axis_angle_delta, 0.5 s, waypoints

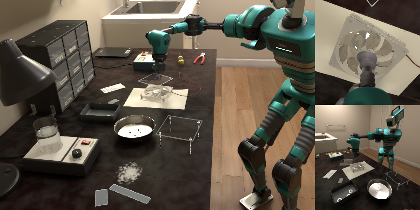R 455 -394 70, 8 -9 -99, -97 23 -10, 40. Camera 1144 659 625, -47 -74 -48, -82 56 -5

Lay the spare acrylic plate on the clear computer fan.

position: -9.0 -8.1 2.5; rotation: -0.73 -0.69 -0.01 17.1
